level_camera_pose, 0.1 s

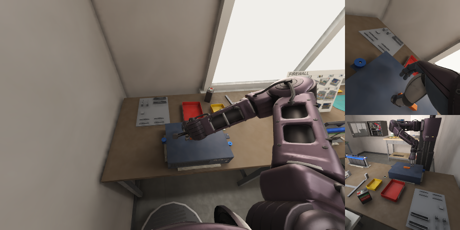R 65 519 336, 0 100 0, -9 0 100, 47, tips 13 9 104, 20 70 105, 6 69 105, -9 34 56, -18 33 50. Base. Head -12 48. Camera 661, 0 74 67, 100 0 0
R516630334500600500491500600047t500500500i500500500m500500500r500500500l500500500 B500500500 E500500

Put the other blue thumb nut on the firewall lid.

R530630335500600500491500600048
